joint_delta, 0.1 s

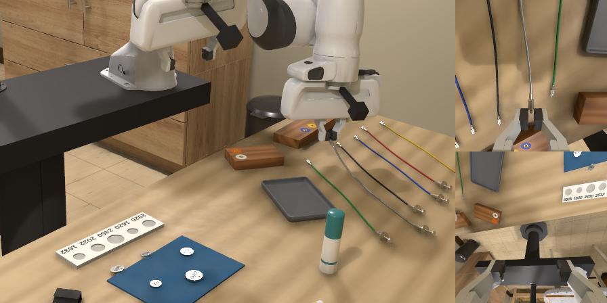R joints 14 17 6 99 5 67 27, 646 -130 246, -8 8 -99, -16 -98 -7, 66. L joints 9 39 6 98 1 36 -16, 738 179 57, 11 -11 -99, -48 -88 4, 7. Camera 1353 -901 560, -57 71 -41, 76 65 7

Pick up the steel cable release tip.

R508546507433540540562497 L449443557598545397425498
